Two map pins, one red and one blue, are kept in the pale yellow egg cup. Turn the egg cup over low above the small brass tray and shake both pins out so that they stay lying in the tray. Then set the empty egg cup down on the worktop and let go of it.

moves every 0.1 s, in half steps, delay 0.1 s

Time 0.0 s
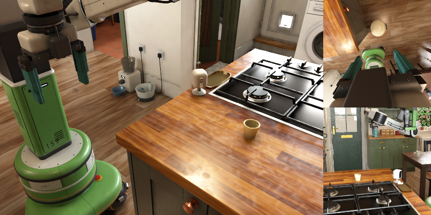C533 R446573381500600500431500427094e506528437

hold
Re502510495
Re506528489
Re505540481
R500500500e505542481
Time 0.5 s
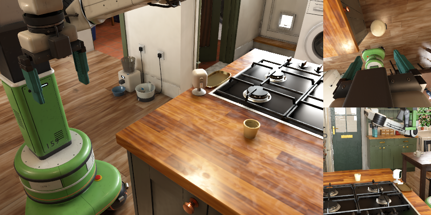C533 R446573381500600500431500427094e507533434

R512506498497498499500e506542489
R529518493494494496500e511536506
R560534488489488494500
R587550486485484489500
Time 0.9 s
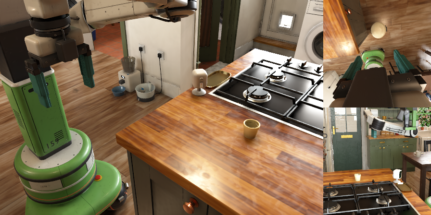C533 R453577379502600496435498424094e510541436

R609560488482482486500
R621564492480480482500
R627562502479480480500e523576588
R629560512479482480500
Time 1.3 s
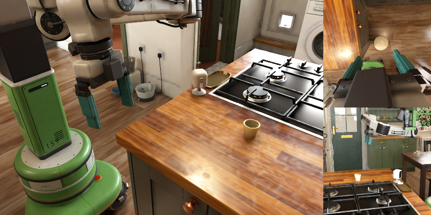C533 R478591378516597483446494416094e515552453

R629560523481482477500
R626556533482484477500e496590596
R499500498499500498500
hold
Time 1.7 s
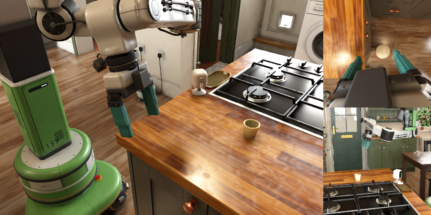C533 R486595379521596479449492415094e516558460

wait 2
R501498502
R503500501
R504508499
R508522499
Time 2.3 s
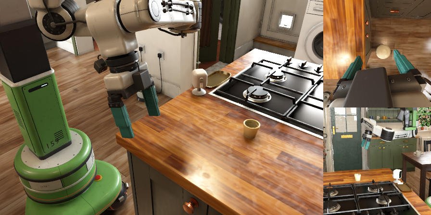C533 R487596379521595479448493415094e516558460

R516542496
R527558498
R543570505496500495500
R557574514486500486500e496544566
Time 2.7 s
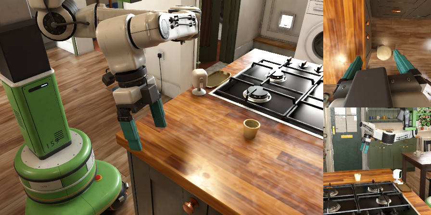C533 R493608379522595478448492415094e515567465

R576568524470500471500
R589552536458500458500
R594534549452500452500e454560657
R596518559454500453500e434556663
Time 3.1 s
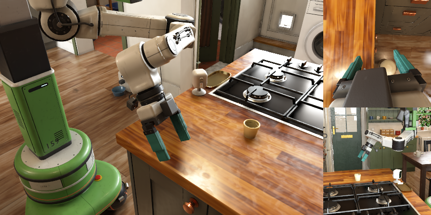C533 R511620386546577455445484418094e510578491

R595506568463500459500e424544652
R596500576474496467500e423530628
R596500587493486477500e444504588
R595500596507476484500e465484554
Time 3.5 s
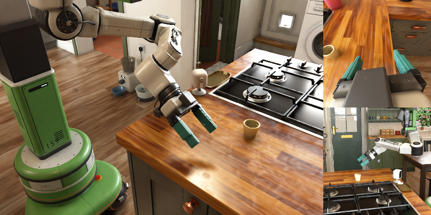C533 R531621402564554445444483419094e495584518

R590500600515470488500e478476538
R583500599517468489500e484480532
R566500588516470492500e488488520
R550502575513476495500e491490514
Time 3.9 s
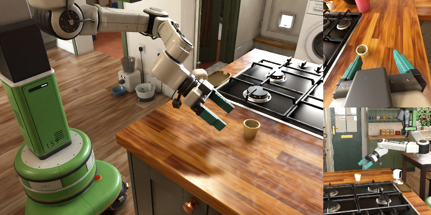C533 R549622423578553466462496407094e491580525

R531504552507486497500e490492513
R516506530504494499500
hold
R499500503
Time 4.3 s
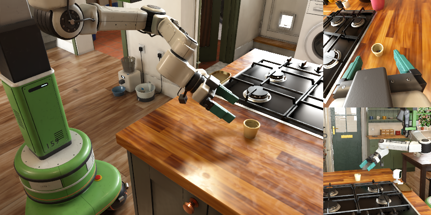C533 R553623430580553474469500405094e489579527

hold
hold
hold
R507506497500500500482
R519514493
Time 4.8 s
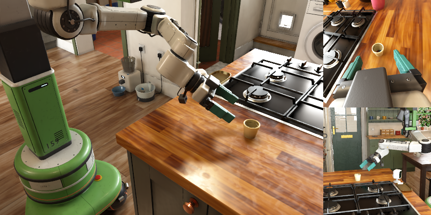C533 R553623430580553474469500405094e489579527

R532524488
R541532484
R545536483e518514474
R545536485e518512474
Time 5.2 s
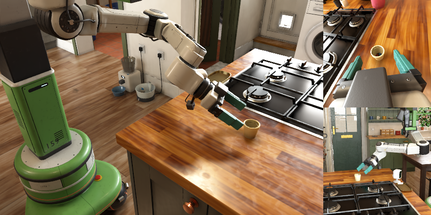C533 R562629427580553474469500405094e493583522

R538530487
R531524490
R519516493500500500460
R511510496500500500460
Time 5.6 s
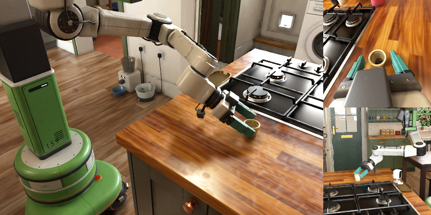C533 R568635425580553474469500405068e495585518

R506504498500500500460
R502500499500500500460
R500498500500500500460
R498498501500500500490
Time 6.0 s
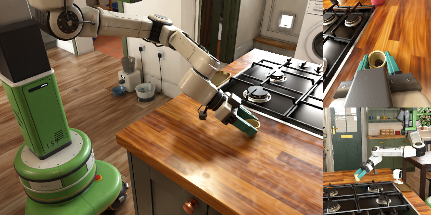C533 R569635425580553474469500405048e495586517

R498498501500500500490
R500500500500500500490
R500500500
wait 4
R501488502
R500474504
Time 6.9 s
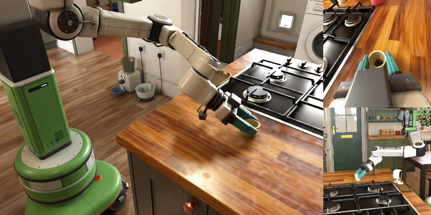C533 R569635425580554474469500405048e495585517

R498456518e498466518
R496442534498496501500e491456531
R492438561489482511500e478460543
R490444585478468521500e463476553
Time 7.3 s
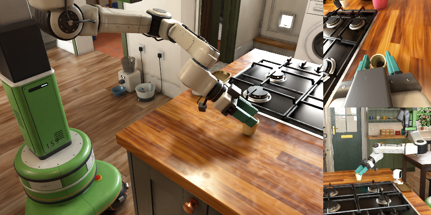C533 R569625430580554475471499404049e493578523

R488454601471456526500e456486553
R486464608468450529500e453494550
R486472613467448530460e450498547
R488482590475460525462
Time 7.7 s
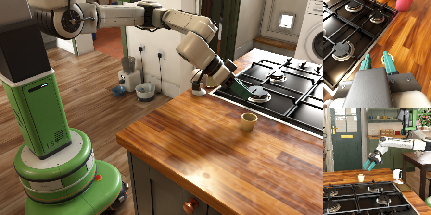C533 R566616452575565488506475403038e483576534

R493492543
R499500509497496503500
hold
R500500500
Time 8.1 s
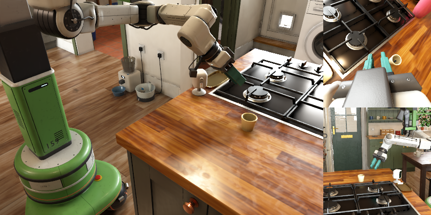C533 R564615460570571491520468407015e480576537

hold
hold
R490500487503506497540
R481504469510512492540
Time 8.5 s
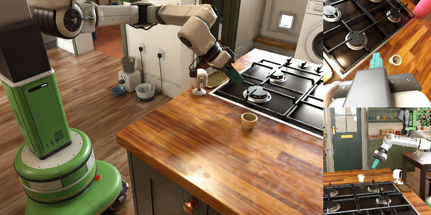C533 R564615460570570491520468407000e480576536

R462510440521524481540
R449514419530536473540e524498480
R450518416533542470540e529494474
R466522428532540471540e529494474
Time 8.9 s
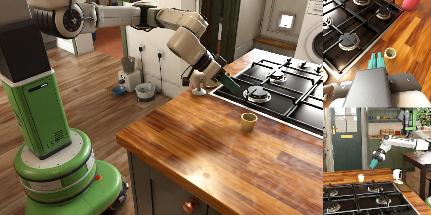C533 R556617447578561487496484401015e485576533

R485524450523530481540e520502479
R502520471513516489540e514504486
R505512490505506496540e506504493
R501504497502502499540
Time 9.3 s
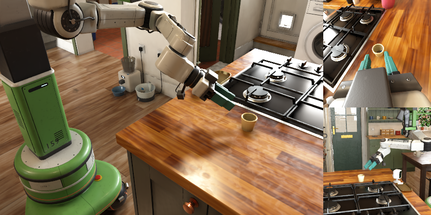C533 R554622437583553481477500403051e488576529

R501500502500500500539
hold
hold
R500498500
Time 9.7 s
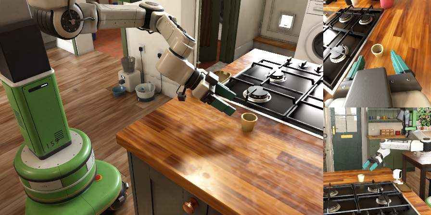C533 R554622437583553480477500403087e488577529

hold
hold
R507506497500500500482
R518514495
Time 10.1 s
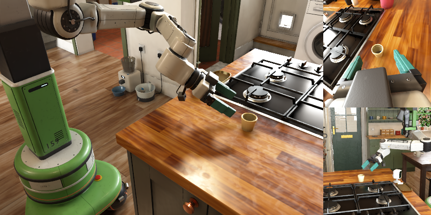C533 R554622437583553480477500403094e488577529

R531526492
R541534490
R547538488
R545538489
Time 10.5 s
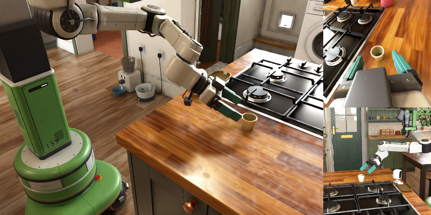C533 R561628435583553481477500403077e490581525

R539532489e515512477
R529526493500500500460e512506482
R519516495500500500460
R512510498500500500460
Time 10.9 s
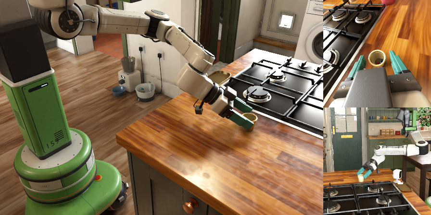C533 R569635434583553481477500403063e493583521

R506504500500500500460
R502500499500500500460
R500500500500500500490
R500500500500500500490
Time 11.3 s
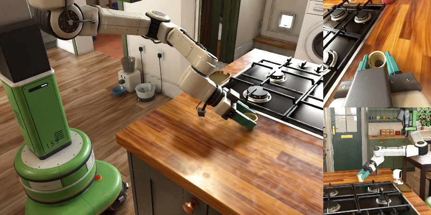C533 R570635433583553481477500403048e493583521

R500500500500500500490
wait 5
R500490500
R499478503
R497458514
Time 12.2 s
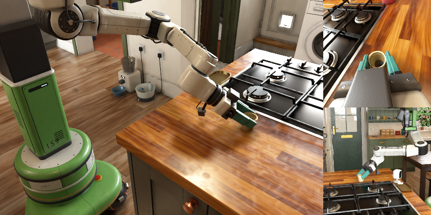C533 R570633434583553481477500403048e493582521

R494444530498498501500e490454530
R494438556488486509500
R488442575479470519500
R486452591471458526500
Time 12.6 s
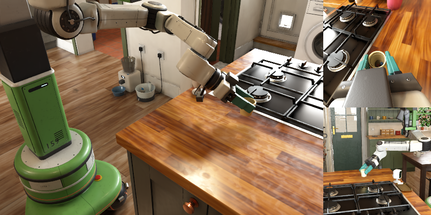C533 R568622444581557485488491401048e489574529

R484462598468454527500e455490545
R484472603467452530500e455490543
R483474605467452530500e454496537
R483478605468452529500e452498538
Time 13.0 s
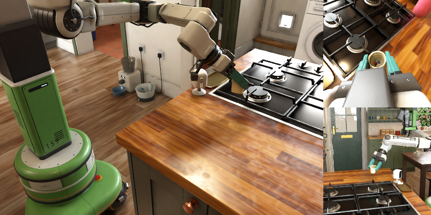C533 R565615466570571496526469409048e479573538

R481484606468452527500e451504534
R481492606468452527500e450508532
R480500604467452530500e456510525
R481512600467452530500e460516520
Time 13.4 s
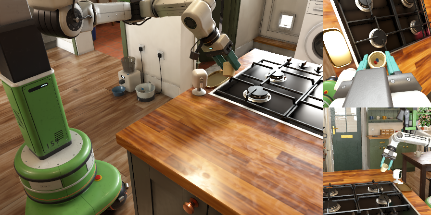C533 R560613488554584499563459434048e469574545

R480526593467450530500e466526513
R481542584465450531500e472534506
R483556573467452530500e479536502
R487564554473460523500e484538498
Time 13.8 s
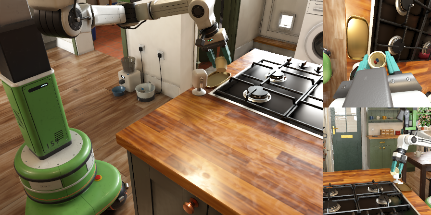C533 R556621507535593492589464472048e462581547

R490564536482472515500e487538494
R495548519490486508500e492528495
R497532510497496503500
R500516504
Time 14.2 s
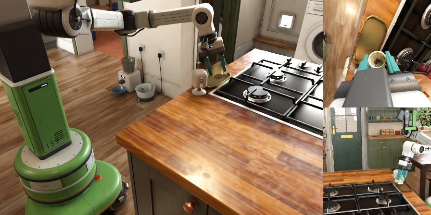C533 R555632512529595488594469488048e460587546

hold
hold
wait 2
R500500500489500500500
R500504500478500500500
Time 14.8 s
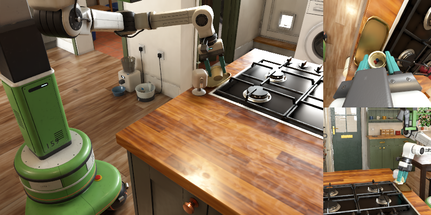C533 R555633512529595487594469488048e460588545

R499514503463500499500
R500518504452500499500
R500516504450498498500
R500508504456498498500
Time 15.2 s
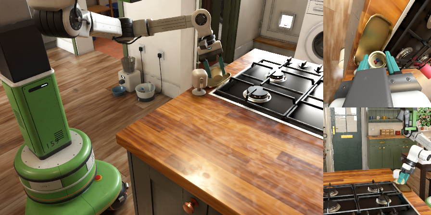C533 R555635513530587461594467497048e456599542

R500502504461500498500
R500498504461500498500
R500498504461500498500
R500496504461500500500
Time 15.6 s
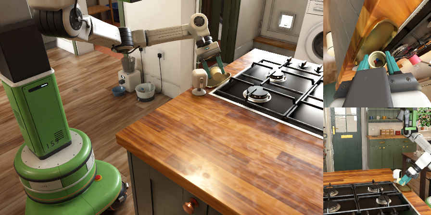C533 R555636514531571437594466508048e456606538

R500496504461500500500
R500496504461500500500e515512483
R500496506459500499500
R501494508456500498500
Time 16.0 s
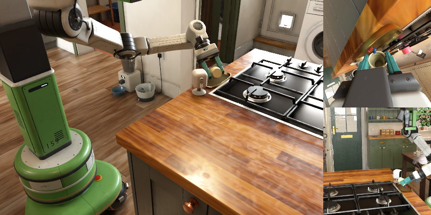C533 R555635515531550419594469517048e459609534

R498490507450500498500
R499484509444500500500
R501478508451500500500
R500476504463500499500
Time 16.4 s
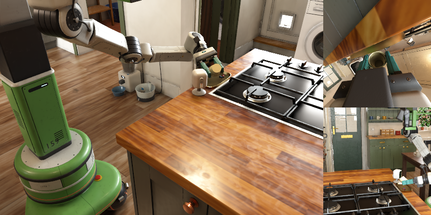C533 R555633517532516407593477528048e468611527

R499472503480500499500
R500474500
R500494500
R500514500
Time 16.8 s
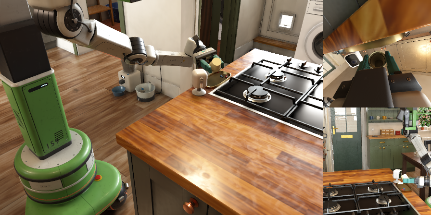C533 R555628517532504405593480531048e469611526

R500504500
R499484498
R498494501
R500516500
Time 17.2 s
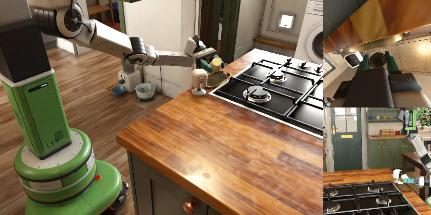C533 R555628517532504405593480530048e469611526

R500518500
hold
hold
R501486491504500499500
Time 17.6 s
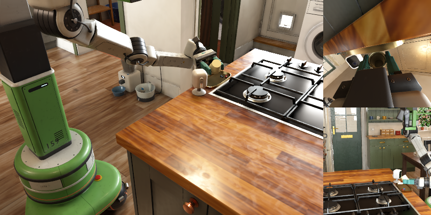C533 R555630517532504405593480531048e470611526

R501474480510502494500
R503464464529506480500e467504521
R505458451547512467500e466496528
R505456436561514459500e468490529
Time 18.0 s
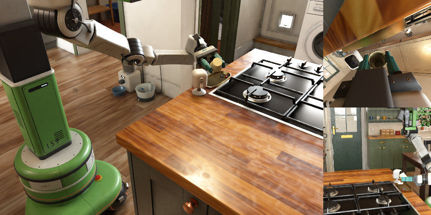C533 R556625512530515406591467524048e464611530

R509460428568514454500e473488525
R510462421568516454500e487482522
R512466416568516454500e497476520
R515472411568516454500e506472517
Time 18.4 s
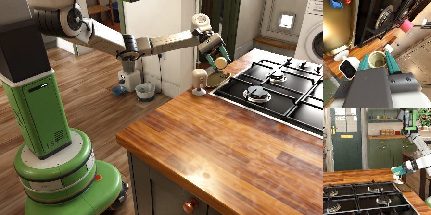C533 R558617496531550419576436489048e461608534

R515480411566516455500e516468513
R516492408564516456500e524466508
R518502407566516455500e533462502
R518512407566514455500e544460496
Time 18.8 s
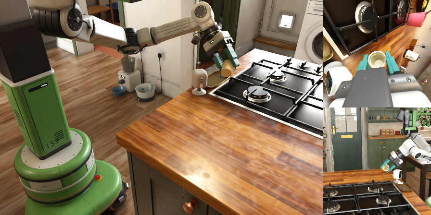C533 R561614477543572446549431447048e466600536

R518520409566514455500e553460488
R520526413566516455500
R519528416569516456500
R518530420570514454500
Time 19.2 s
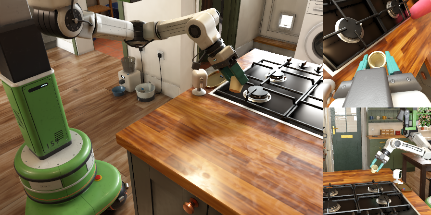C533 R566619457564574477521455413048e478593531

R517532423568514454500e574480437
R515540423556512461500e568494426
R514548426540508471500e557510425
R510552447522502485500e533522442
